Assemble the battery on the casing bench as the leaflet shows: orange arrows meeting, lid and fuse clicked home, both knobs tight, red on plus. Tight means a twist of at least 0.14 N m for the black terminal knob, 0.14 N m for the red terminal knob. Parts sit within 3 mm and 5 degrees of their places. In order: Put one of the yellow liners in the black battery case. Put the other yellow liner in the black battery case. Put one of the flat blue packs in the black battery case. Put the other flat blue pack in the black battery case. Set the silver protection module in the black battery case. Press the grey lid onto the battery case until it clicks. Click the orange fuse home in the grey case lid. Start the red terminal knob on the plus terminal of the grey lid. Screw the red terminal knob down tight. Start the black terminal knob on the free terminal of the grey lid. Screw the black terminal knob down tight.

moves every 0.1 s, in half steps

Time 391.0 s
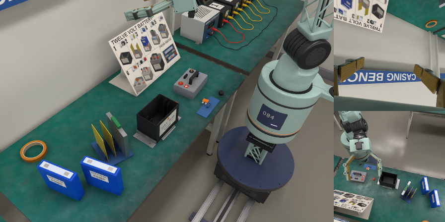C546 R473613492409534523474496404176e624493487

R500500500500500500460
R497506490500502500460
R492514471500504498460
R484518457498510496460
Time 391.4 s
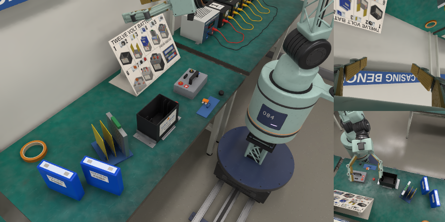C546 R472615488410535525472496404155e622493486

R483518453496518494460
R484518457497524490460
R488518465495528488460
R492516471493530488460
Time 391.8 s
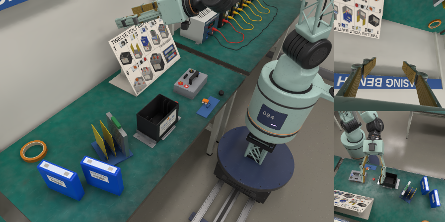C546 R469618480418542540454495411097e613496478

R489516473493534488460
R489518475491536487460
R489520473489540487460
R489518473487544487460
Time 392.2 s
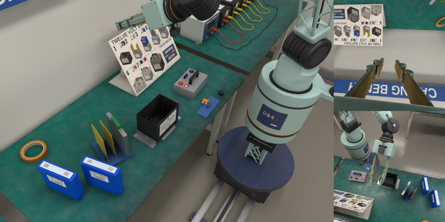C546 R467622474436553556431495427039e603500468

R486524467483550485469
R486526465481556487500
R486530463477564487500
R488534459473570488500
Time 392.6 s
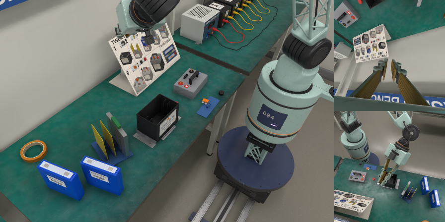C546 R465627466469568567407494463016e584509458

R486536457468574490500
R488536455468574494500
R490536455466576500500
R493536454466578504500
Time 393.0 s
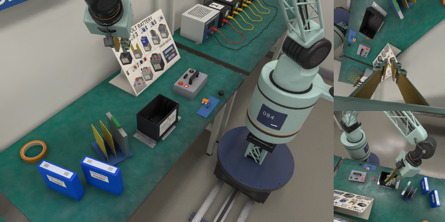C546 R463635455506584554402495518016e562523453

R493534454467578508500
R493534452469578512500
R495534452469578516500
R493532450471578520500
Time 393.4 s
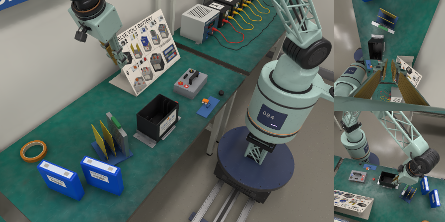C546 R461642444520594528427496568016e552530457

R493534450475578525500
R493534448478578529500
R491530449482576533500
R489528449486574533500
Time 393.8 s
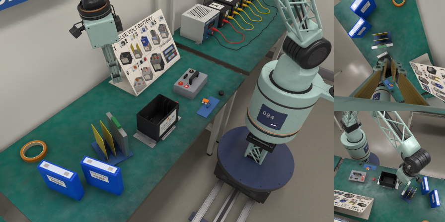C546 R459649432510599507475496597016e556526461

R487528451492570534500
R486528455496566532500
R486524461498560530500
R486524467500554528500
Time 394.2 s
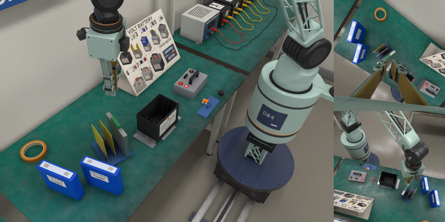C546 R456654422492600505521497598016e563522458

R488522469503550524500
R490522469507548522500
R488524471509546523500
R488524471511546521500
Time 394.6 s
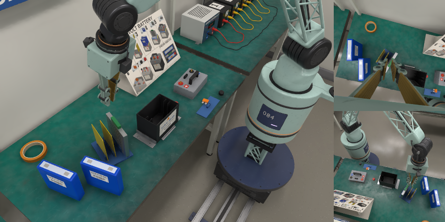C546 R454659415480597515554498584016e565522451

R490528471511546519500
R488534467513544519500
R488542467513540517500
R490550471511534513500
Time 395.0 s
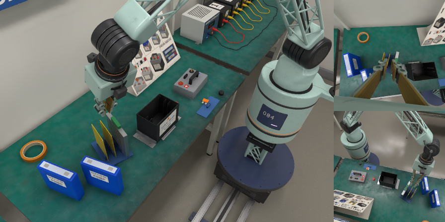C546 R451667409476593530577499563016e561530438

R491546481510524509500
R496532494506512504500
R500516500502504502500
hold
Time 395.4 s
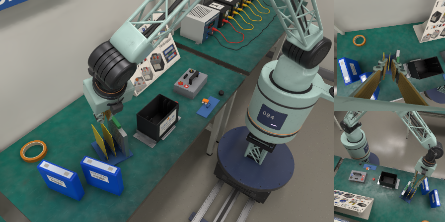C546 R451673407477591535583499556016e556537432

R500502500
hold
hold
R500514504
R501534510
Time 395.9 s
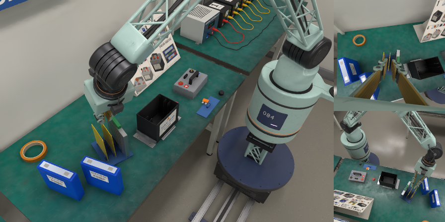C546 R451675408477591535583499556016e556537432

R501554516500498500500
R501564518
R499566514
R500564506
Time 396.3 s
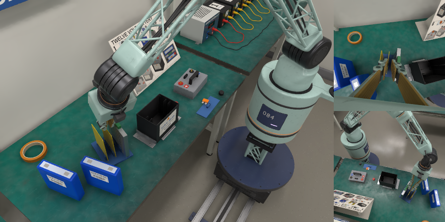C546 R451688411476591535582499557016e552540431

R500552500
R498536498498498502500
R498518498
hold
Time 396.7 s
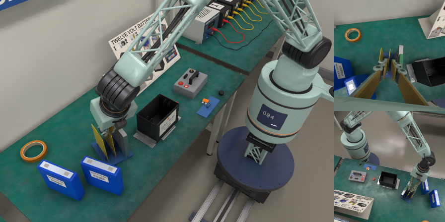C546 R450695411476591534582500558016e549544429

hold
R500500500500500500484
hold
R500500500
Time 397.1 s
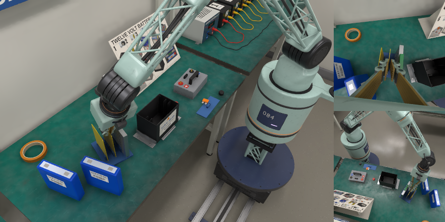C546 R450695410476591534582500558002e549544429

hold
hold
hold
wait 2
R498480500
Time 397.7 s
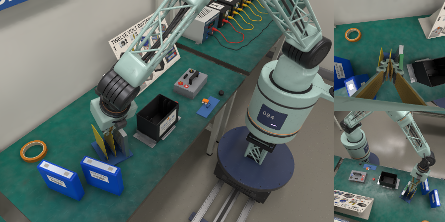C546 R450695411476591534582500558000e549544429

R498458500
R498432498
R498416500500498502500
R498396500500496502500
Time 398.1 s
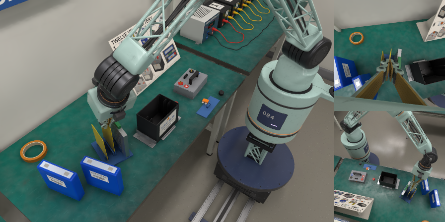C546 R450683410475591534581501558000e554538432

R500384500500494500500
R502380500500492498500
R508386506502492498500
R529406524502492500500
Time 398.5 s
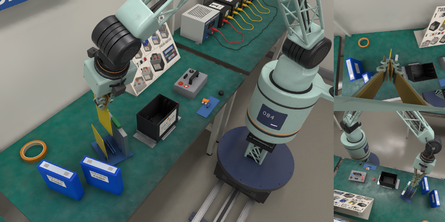C546 R451658411473591532578501563000e563528439

R554430545502490498500
R578458566502490498500
R592480575502490496500
R598500580502490496500
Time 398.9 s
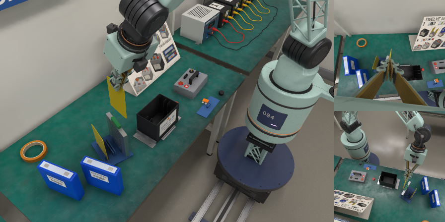C546 R465648423470590530572501569000e580514450

R598510580502490496500
R596516579502492494500
R596518577502492494500
R594520577502492494500
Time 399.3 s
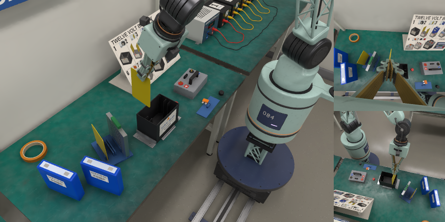C546 R486651439467590528566501575000e596503462

R594522577500490496500
R590530575500492496500
R586536571502494494500
R567546554502496494500
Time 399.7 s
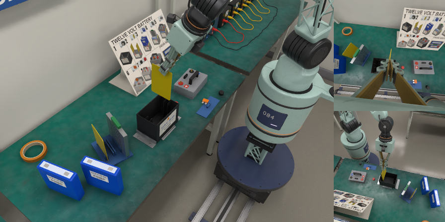C546 R505656455465590525560501580000e610497471

R546548537502496496500
R521540519
R506528506
R500516500
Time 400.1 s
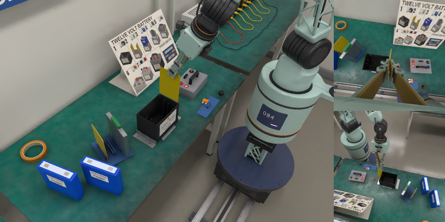C546 R511665460466591525559500581000e608498472

hold
hold
hold
R500502500498500502500
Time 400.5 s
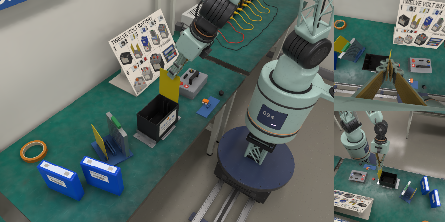C546 R511666460466591525559499581000e607498471

R500506502
R502512504
R504516506
R504514504
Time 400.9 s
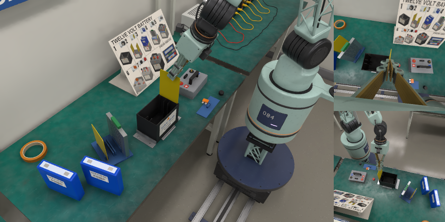C546 R511668461466591524559501581000e606498471

R502510502
R500506502
hold
hold
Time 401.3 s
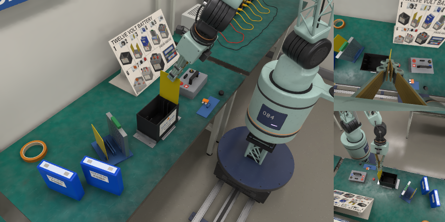C546 R511669461466591524559501581000e605499471

hold
R502516498
R502538498
R500562500502500498500
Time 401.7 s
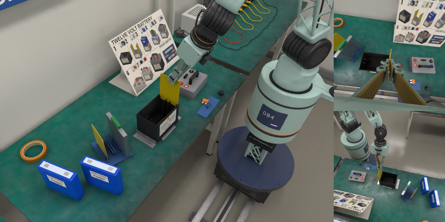C546 R512675461466591524559501581000e602500469

R502576500
R502582500
R502576500
R500560500
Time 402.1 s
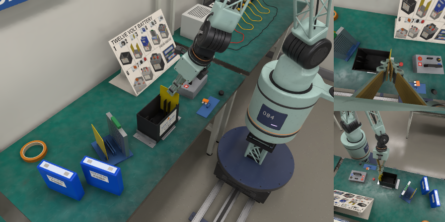C546 R512691461466591525559500581000e588507462

R500544500500500500500
R498528500
R498518498
hold
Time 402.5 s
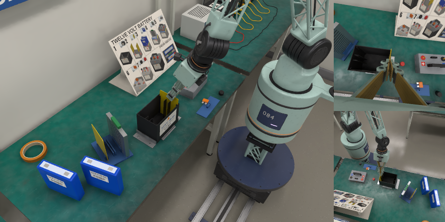C546 R511697461466591525559500581000e581511459

R500502498
R500500500
hold
R500500500498500502510
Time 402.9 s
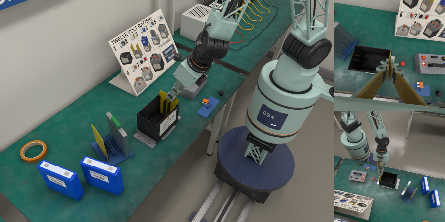C546 R511697461466591525559500581000e581511459

R500500500500500502508
R500500500500500500500
hold
R500496502
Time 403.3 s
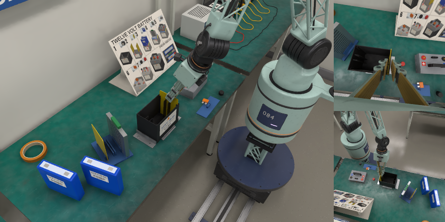C546 R511697461466591525559500581014e581511459

R498482500
R494462498500500502500
R481444487
R464436472500504502503
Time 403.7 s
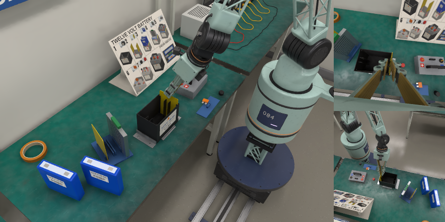C546 R509688459465590524559501581014e587507461

R441446453500508500500
R422464434500510500500
R410482425500512500500
R408492423500514500500
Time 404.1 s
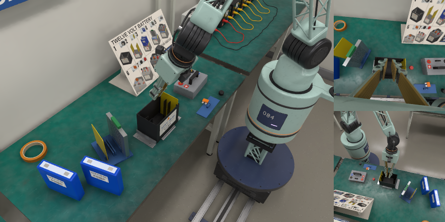C546 R493680445468591527566501575017e585509457

R406496425500514502500
R404498423500512502500
R406498423500512504500
R406500425500512504500
